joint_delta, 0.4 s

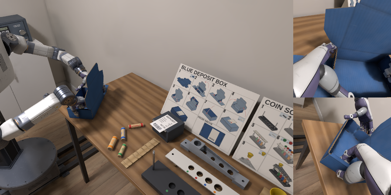R joints 54 33 -48 90 85 -80 -45, 553 -108 814, 2 0 -100, 6 100 0, 6, tips 15 36 124, 23 57 124, 6 57 123, -10 43 54, -22 42 51. L joints 42 46 -53 110 47 -43 84, 575 80 830, 7 -78 -62, -99 -15 8, 96, tips 22 34 109, 21 -126 110, 4 -126 112, -12 -121 112, -28 -116 93. Torso joints 583. Base. Camera 962 -979 1553, -3 81 -58, 100 4 0

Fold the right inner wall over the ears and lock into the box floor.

R492495495482502502491503t500498500i500502500m500502500r500500501l501500500 L497495497486494511492500t493491505i500506503m500501500r500499500l500498499 T499 B500500500
